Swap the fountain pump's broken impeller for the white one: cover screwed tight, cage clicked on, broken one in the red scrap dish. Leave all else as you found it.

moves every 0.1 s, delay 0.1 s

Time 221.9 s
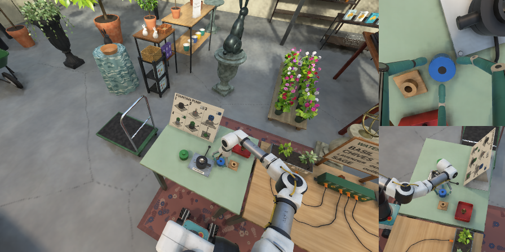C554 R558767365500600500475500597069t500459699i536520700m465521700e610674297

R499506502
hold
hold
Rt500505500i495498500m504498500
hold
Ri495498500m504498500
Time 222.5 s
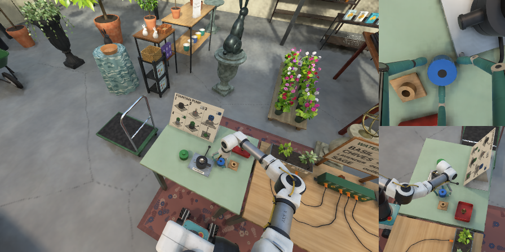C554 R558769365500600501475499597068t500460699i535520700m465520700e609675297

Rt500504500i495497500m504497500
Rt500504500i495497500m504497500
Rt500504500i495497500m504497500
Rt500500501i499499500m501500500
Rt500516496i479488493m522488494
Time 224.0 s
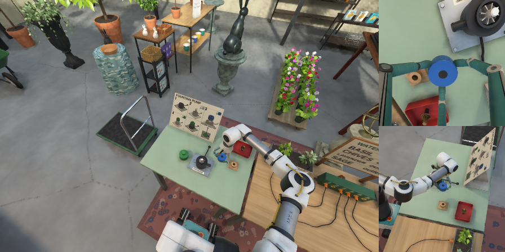C554 R557747365500600501475499597050t500471697i527517699m471517699e612665297

R446484498499486500500
R438496498499484500500
R439501497499485499500
R445503497500487500500i444468471m556468471e470496519
R456503498500490500500
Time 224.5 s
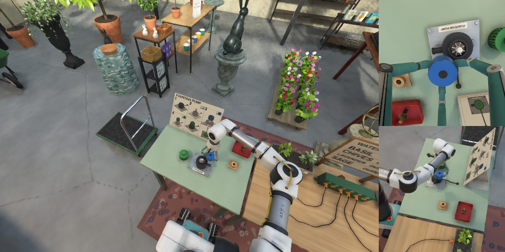C554 R534741363500600500456500590050t500471697i527517699m471517699e601661305

R468503499500493501500
R481503500500496500500
R490503501
R497502502500499500500
hold
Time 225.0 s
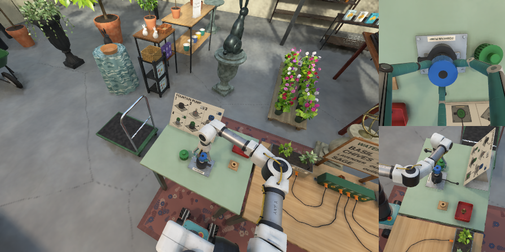C554 R523742362500600500449500586050t500471697i527517699m471517699e593661310

hold
hold
R499505501
R500509501t500539486i444469470m557469470
R500515501
R500519501
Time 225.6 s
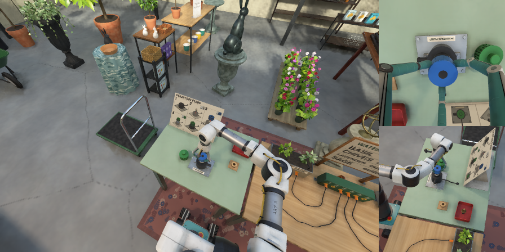C554 R523743362500600500448500586050t500471697i527517699m471517699e593662310

R499520501
R499518501
R499514502
R500510502500504500500
R499506502500523500500
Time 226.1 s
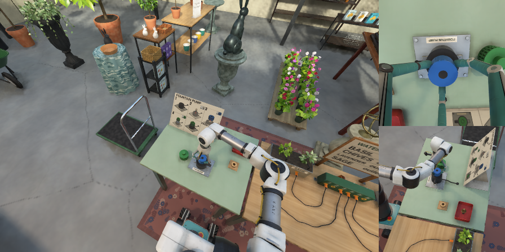C554 R523750362500600500448500586050t500471697i527517699m471517699e593665310

R499504502500545500500
R499503502499561500500i444470471m556469471
R499503502499567500500
R499503502499568500500
R499503503499568500500
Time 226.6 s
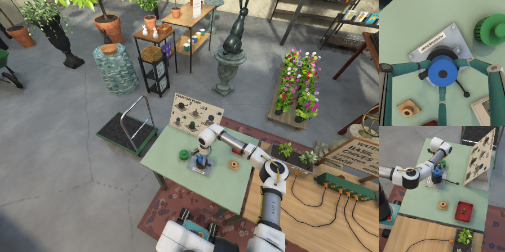C554 R523751362500600500510500600050t500471698i528516699m472518699e593666310

R499503503499568500500
R499503503499568500500i443471471
R499503503500568500500
R500503503500568501500
R500503503500568501500
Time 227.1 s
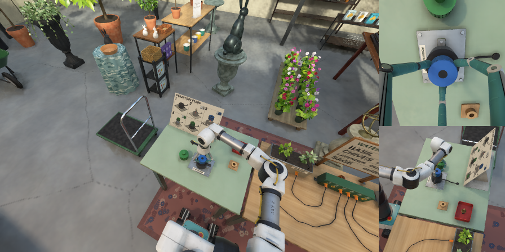C554 R522751363500600500591499542050t500471697i527517699m472517699e592668310

R500503503499568501500
R500503502499568501500
R500503502500568501500
R500503502500568501500
R500503502500568500500
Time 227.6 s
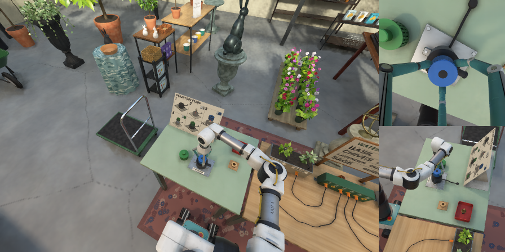C554 R523751363500600500582500443050t500471697i527517699m472518699e592669310

R500503501500568500500i443472471
R500503501500568500500
R500503501500568501500
R500503501500568501500
R500503501501568500500
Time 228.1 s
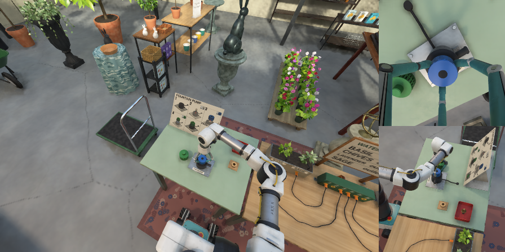C554 R523751363500600499493499400050t500471697i527517699m472517699e592671309

R499503501500568499500
R499503501500568499500
R499503501500568500500
R499503501501568500500
R498503501500568500500
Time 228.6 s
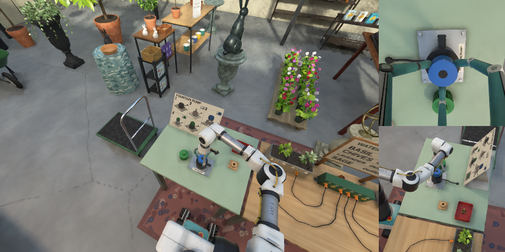C554 R523751363500600499410499456050t500471697i527517699m472517699e592674309

R498503501500568499500
R498503501500564499500
R498503502500545499500
Rt500538487i442472471m556470471
hold
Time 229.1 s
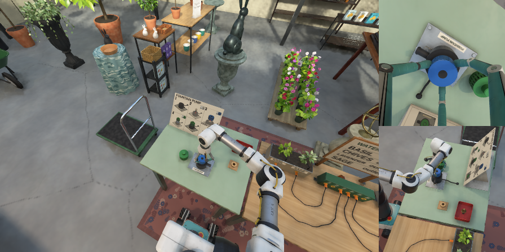C554 R523751363500600500412499548050t500471698i527517699m472517699e592676308

hold
hold
R499502503499500500500t500520495i468485490m531484490
Rt500501500i500500501m500500501
R499501503t500499500i501500500m499500500
R499501502500496499500t500499500i501501500m499501500
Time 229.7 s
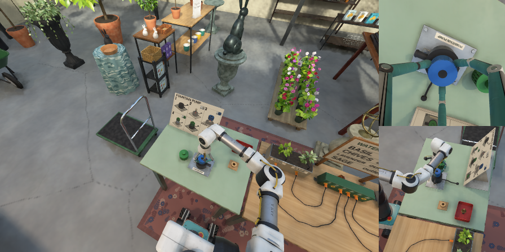C554 R523751363499600500416499554052t500469698i528517700m471517699e592677308

R499501502500478499500t500499500i500501500m499501500
R499501502500458499500t500499500i501502500m498501500
R499502503500443500500t500495500i505503500m496502500
R500502503500438500500t500494501i504502500
R500502503500437500500i503501500m498501500
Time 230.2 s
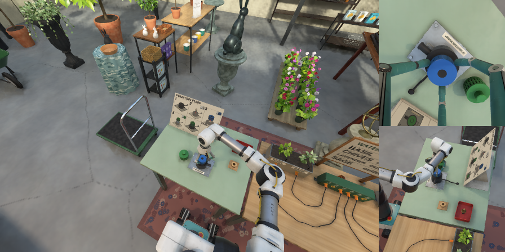C554 R523751363500600500401500516059t500466698i531519700m468519699e592675309

R500501502500437500500
R499501502500437500500i501499500
R499501502500437500500
R499502502500437500500
R499502502500436500500
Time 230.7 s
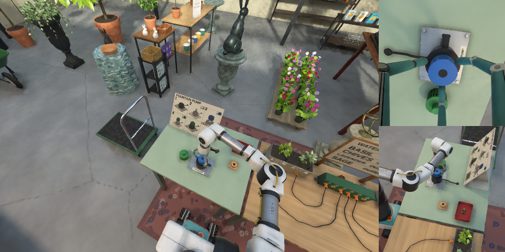C554 R523751363500600500430500428066t500461699i534519700m466520699e593673309

R498502502500436500500
R498501502500437500500
R498502502500437500500
R499502501500437500500
R499502501500437500500
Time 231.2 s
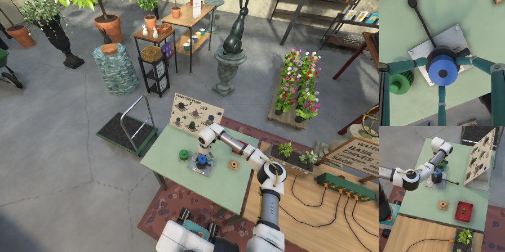C554 R523751363500600500520500402066t500461699i534519700m466520699e592671309

R499501501500437500500
R499501501500437500500
R499501501500437500500
R499502501500437500500
R499502501500436500500
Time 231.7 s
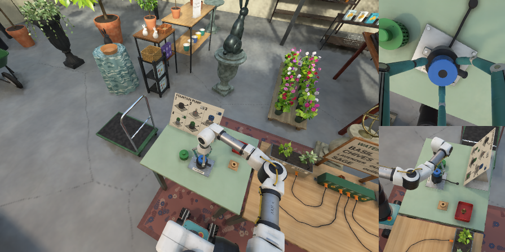C554 R522751363500600500592500461066t500461699i534519700m466520699e592669310

R499502501500436500500
R500502501500437500500
R500502501500437500500
R500502501500437500500
R500501501500437500500
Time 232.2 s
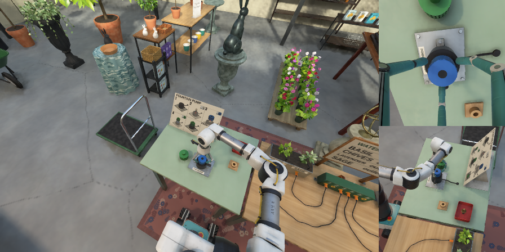C554 R522751363500600500584500554066t500461699i534519700m466520699e592668310

R501501501499440500500
R501501502499458500500
R500502502
R499502502500494500500
hold
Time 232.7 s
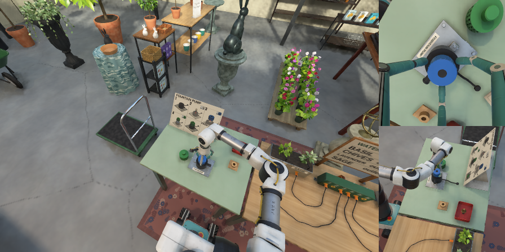C554 R523751362500600500525500597066t500461699i534519700m466520699e592667310

hold
Rt500503500i497499500m502498500
Rt500505500i495498500m504497500
hold
Rt500505500i495497500m504498500
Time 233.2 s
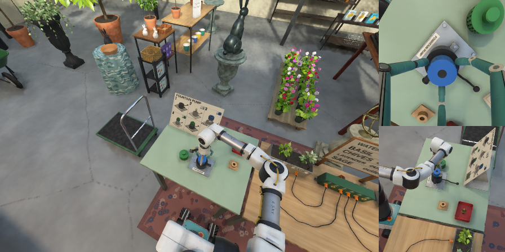C554 R523751362500600500524500597058t500465699i530518700m469518699e593667310

Rt500505500i495497500m504498500
Rt500505500i499499500m500501500
Rt500507498i490494497m510495498
Rt500524493i468482489m531482490
Rt500539485i450471476m550471477
Rt500544483i445468471m555468472
R500501502500504500500t500543483i445469471
R499501502500523500500m555468472
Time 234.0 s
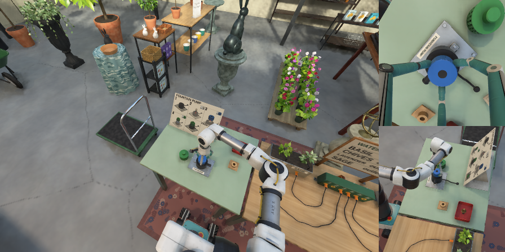C554 R523751362500600500524500597050t500471698i528516699m471517699e593667310

R499501503500545500500
R499501503500561500500t500541484
R499501503500566500500
R499501503500568500500
R500501503500568501500
